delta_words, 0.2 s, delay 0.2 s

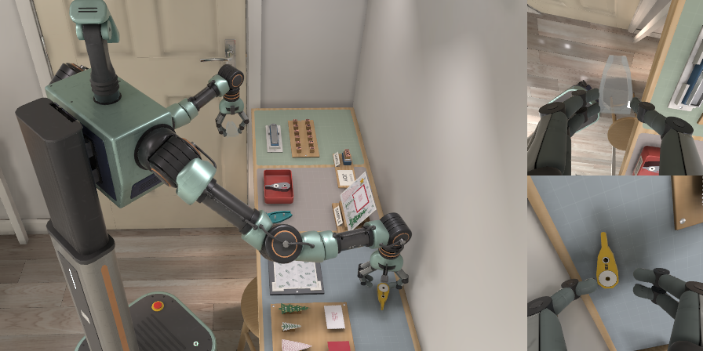R 356 1298 997, -1 100 0, -98 -1 21, 44, tips 0 -31 129, 12 30 131, -12 30 131. L -102 1248 1673, -1 100 0, 99 1 15, 39, tips 0 29 145, 12 -28 146, -12 -28 146. Base. Camera 2111, 1 66 75, 100 -1 0

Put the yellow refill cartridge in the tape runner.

R right 7 down 6 away 2 tipright 1 open 1t500500500i500500500m500500500 L right 0 tipaway 0 close 15t500466486i500528490m500530488 B500500500
